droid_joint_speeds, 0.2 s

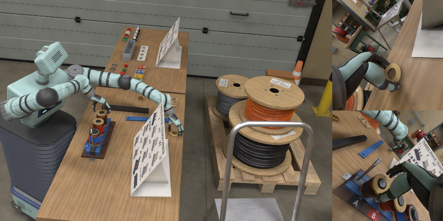R joints 138 33 -87 115 -125 83 -110, 411 109 958, 0 0 -100, 91 42 0, 66, tips 12 0 105, 18 78 106, 3 79 105. L joints 91 50 -64 43 96 -61 25, 779 312 832, 1 -1 -100, -100 9 -1, 53, tips 13 -4 104, 18 -70 105, 3 -69 105. Torso joints 126. Base. Camera 1437 -1107 2085, -37 73 -58, 87 49 6

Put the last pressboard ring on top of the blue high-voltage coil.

[0.11, 0.31, 0.07, 0.08, 0.22, 0.09, -0.20, 0.19, 0.000, 0.000, 0.000, 0.000, 0.000, 0.000, 0.000, 0.000, 0.000, 0.00, 0.00, 0.00, 0.00, 0.00, 0.00, 0.00, 0.53, 0.000, 0.000, 0.000, 0.000, 0.000, 0.000, 0.000, 0.000, 0.000, 0.000, 0.000, 0.000, 0.00]
